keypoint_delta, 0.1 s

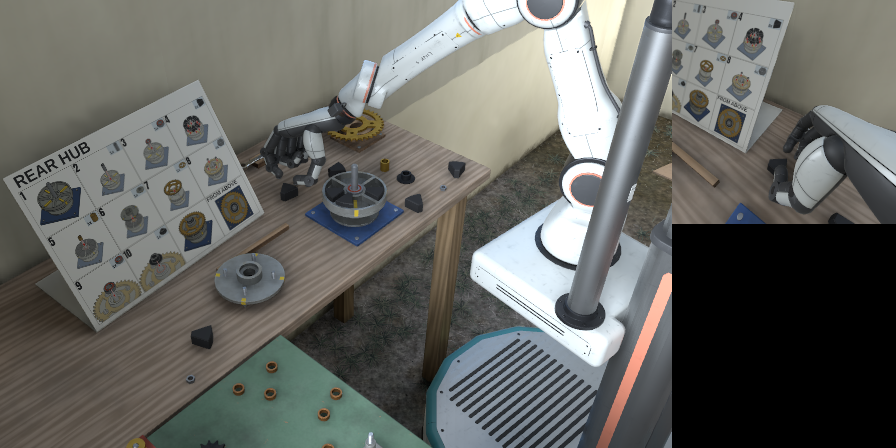R -121 921 1260, -24 90 -35, -86 -3 52, 14, tips 25 42 154, 25 92 156, 9 61 105, -14 57 94, -31 55 84. Base. Camera 957, -1 64 77, 100 1 0

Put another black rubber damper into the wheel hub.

R496514493504501499496501503t500500500i500500500m500501500r500501500l500500500 B500500500
